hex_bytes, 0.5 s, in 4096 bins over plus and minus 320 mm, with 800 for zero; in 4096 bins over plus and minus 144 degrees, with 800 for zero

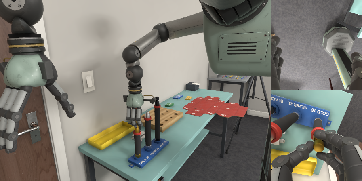R -11 357 760, 0 100 0, -33 0 -94, 13, tips 0 -13 144, 23 5 143, 0 18 147, -23 5 143. L -206 156 345, 0 100 0, 48 0 88, 126, tips 0 76 145, 23 -74 147, 0 -74 147, -23 -74 147. Base. Camera 524, -1 26 97, 100 4 0

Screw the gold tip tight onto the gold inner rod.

80D807801800800B77FF78008008008008008008007F97FA800800800800800800800800800000800800800800800800800800800800800800800800800
